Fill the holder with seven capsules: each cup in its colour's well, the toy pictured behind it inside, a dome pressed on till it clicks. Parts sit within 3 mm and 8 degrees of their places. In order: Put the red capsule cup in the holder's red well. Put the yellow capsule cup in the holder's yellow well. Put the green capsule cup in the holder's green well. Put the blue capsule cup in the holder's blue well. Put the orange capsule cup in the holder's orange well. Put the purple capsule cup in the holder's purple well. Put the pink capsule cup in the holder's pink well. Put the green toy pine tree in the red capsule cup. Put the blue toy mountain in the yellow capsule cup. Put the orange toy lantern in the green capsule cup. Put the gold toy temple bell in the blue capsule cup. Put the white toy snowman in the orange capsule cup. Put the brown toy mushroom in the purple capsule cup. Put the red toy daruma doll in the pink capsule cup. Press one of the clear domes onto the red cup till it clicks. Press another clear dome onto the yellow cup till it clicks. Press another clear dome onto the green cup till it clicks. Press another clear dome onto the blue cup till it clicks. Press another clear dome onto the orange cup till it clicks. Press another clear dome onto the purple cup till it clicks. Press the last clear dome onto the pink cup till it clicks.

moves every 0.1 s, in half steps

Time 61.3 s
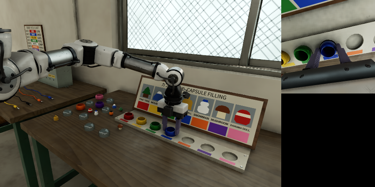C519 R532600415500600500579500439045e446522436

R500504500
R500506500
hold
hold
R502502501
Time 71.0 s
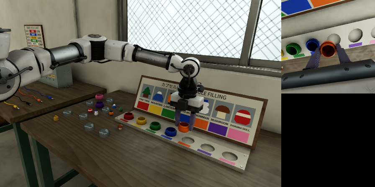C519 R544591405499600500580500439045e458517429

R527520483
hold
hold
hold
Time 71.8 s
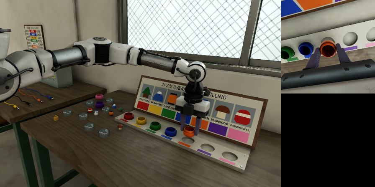C519 R547593403500600500579500439045e461519427

R499528502
R499534502
R500530500
R500522500
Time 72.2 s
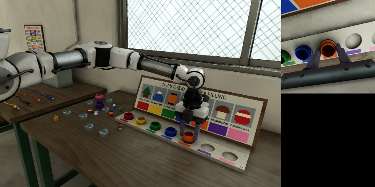C519 R547600403500600500579500439045e462522428

R500516500
hold
hold
hold
R498500499
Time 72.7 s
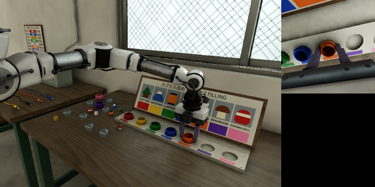C519 R547601403500600500579500439045e462523428

R497498497497500500500
R497500497
hold
R500502500
R500502500
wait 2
R500502500500500500517
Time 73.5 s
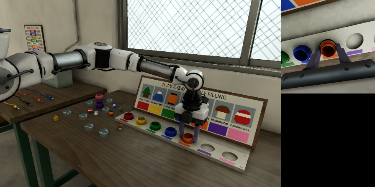C519 R546601403500600499580500439045e461524428

hold
hold
R500502500
hold
hold
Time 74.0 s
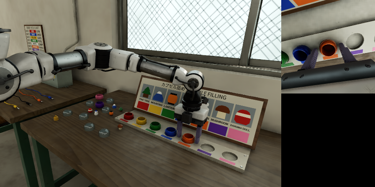C519 R546601403500600499579500439062e461524428

R500490500
R500472500e501476498
R490458510500496500500
R473452524502490501500
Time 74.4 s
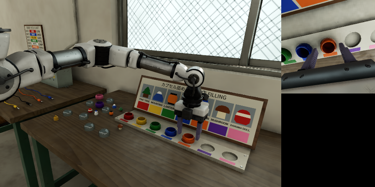C519 R546596403500600499580500440062e460520428

R450462542500486500500
R432476558500484500500
R419490568500484500500e410482540
R415498570500484500500e412482534
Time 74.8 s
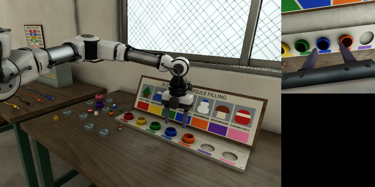C519 R533591414500600499586500449062e446516435

R415502570502484501500e412486529
R416502571502484501500e413494524
R416502571500484500500e411496520
R416500571500484500500e410492515
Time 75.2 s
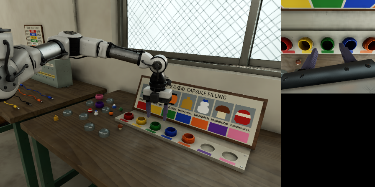C519 R516591429500600500591500459062e427514441

R415502570499484502500e413490509
R417502569499484502500
R416500571502482501500
R415500570502484501500e422496498
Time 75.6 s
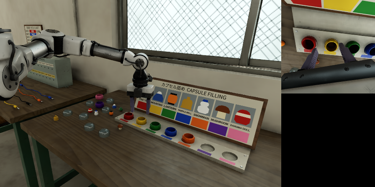C519 R498591443500600500596500471062e410513442

R415500570500484500500e423492493
R417502569500484500500e425494490
R416502571500484500500e432498488
R416500571502484501500e436498486
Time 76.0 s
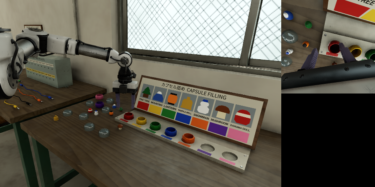C519 R481591457500600500598500482062e394512440

R415500570502482501500e442500486
R416502568500482500500e445504486
R415502570500484500500e450502485
R417502569500484500500e456500484
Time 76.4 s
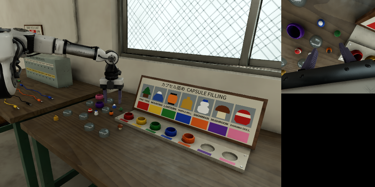C519 R463591471500600500600500494062e382512437

R420500566502484501500
R428500560502484501500
R440500551500484500500
R453500539500484500500
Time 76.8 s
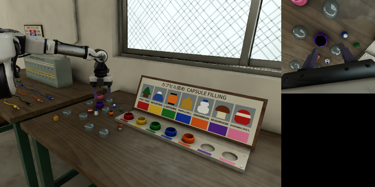C519 R448592484500600500600500505062e375514434

R470500524500488500500
R488500511502494501500
hold
hold
